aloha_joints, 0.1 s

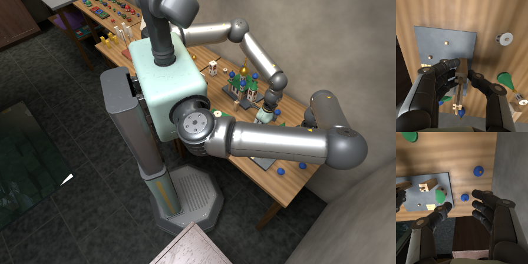R joints 103 40 -121 103 -66 5 -141, 523 -240 972, 1 0 -100, 36 -93 0, 39, tips 0 -29 145, 23 27 147, 0 28 147, -23 27 146. L joints 86 2 -111 82 -68 3 15, 473 -45 897, -7 -2 -100, 92 39 -7, 17, tips 0 17 144, 23 -12 145, 0 -17 146, -23 -12 145. Torso joints 831. Base. Camera -33 -574 1865, 16 54 -82, 93 -36 -5
[1.509, 0.026, -1.943, 1.439, -1.180, 0.051, 0.254, 0.13, 0.000, 0.017, 0.144, 0.023, -0.012, 0.145, 0.000, -0.017, 0.146, -0.023, -0.012, 0.145, 1.804, 0.702, -2.114, 1.793, -1.147, 0.080, -2.453, 0.31, 0.000, -0.029, 0.145, 0.023, 0.027, 0.147, 0.000, 0.028, 0.147, -0.023, 0.027, 0.146, 0.831, 0.000, 0.000, 0.000]

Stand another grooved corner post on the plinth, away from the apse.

[1.515, 0.029, -1.938, 1.445, -1.185, 0.054, 0.258, 0.02, 0.000, 0.012, 0.143, 0.023, -0.013, 0.145, 0.000, -0.008, 0.143, -0.023, -0.013, 0.145, 1.804, 0.703, -2.114, 1.794, -1.147, 0.079, -2.453, 0.31, 0.000, -0.029, 0.145, 0.023, 0.027, 0.146, 0.000, 0.028, 0.147, -0.023, 0.028, 0.146, 0.831, 0.000, 0.000, 0.000]
